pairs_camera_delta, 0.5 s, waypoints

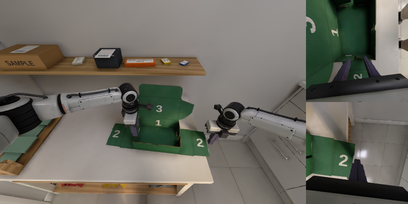R 324 223 630, 0 72 69, 100 7 -7, 0. L -93 148 611, 1 71 70, -3 70 -71, 52. Base. Head 0 44. Camera 1375, 0 -72 -69

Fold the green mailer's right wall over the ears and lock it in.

R: position x=-12 y=+2 z=+7 rotation rx=-0.1 ry=-0.1 rz=+0.0 grip=+5 | L: position x=-4 y=+18 z=+12 rotation rx=-1.1 ry=-0.5 rz=+0.6 grip=+3 | base forward=+0 left=+0 turn_left=+0.0
